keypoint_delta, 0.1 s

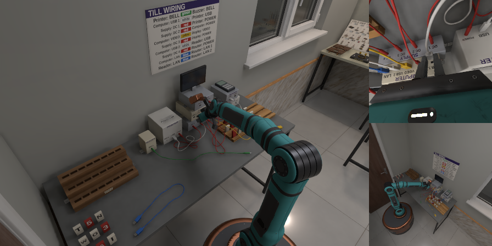R 97 897 1100, -39 78 49, -79 0 -62, 16. Camera 1807, 0 64 77, 100 0 0

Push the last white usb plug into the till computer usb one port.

R497500508490499493505499503
